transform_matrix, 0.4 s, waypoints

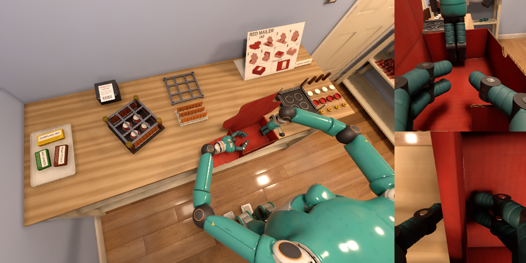R 516 -117 25, 1 -4 -100, -6 100 -4, 29, tips 0 -24 145, 12 23 146, -12 23 146. L 499 61 81, 5 -98 -19, -99 -2 -13, 18, tips 0 18 145, 12 -17 146, -12 -18 147. Base. Camera 275 500 974, 35 -21 -91, -34 -94 8
right matrix: -0.998 -0.057 0.014 0.516 -0.057 0.998 -0.035 -0.117 -0.012 -0.036 -0.999 0.025; gripper: 0.029; thumb: 0.000 -0.024 0.145; index: 0.012 0.023 0.146; middle: -0.012 0.023 0.146
left matrix: -0.125 -0.991 0.045 0.499 -0.193 -0.020 -0.981 0.061 0.973 -0.132 -0.189 0.081; gripper: 0.018; thumb: 0.000 0.018 0.145; index: 0.012 -0.017 0.146; middle: -0.012 -0.018 0.147
base: 0.000 0.000 0.000

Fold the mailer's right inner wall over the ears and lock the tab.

right matrix: -0.998 -0.057 0.009 0.516 -0.057 0.998 0.003 -0.118 -0.009 0.003 -1.000 0.067; gripper: 0.032; thumb: 0.000 -0.026 0.146; index: 0.012 0.024 0.146; middle: -0.012 0.024 0.146
left matrix: -0.127 -0.991 0.045 0.498 -0.184 -0.021 -0.983 0.061 0.975 -0.133 -0.180 0.075; gripper: 0.020; thumb: 0.000 0.020 0.146; middle: -0.012 -0.017 0.147
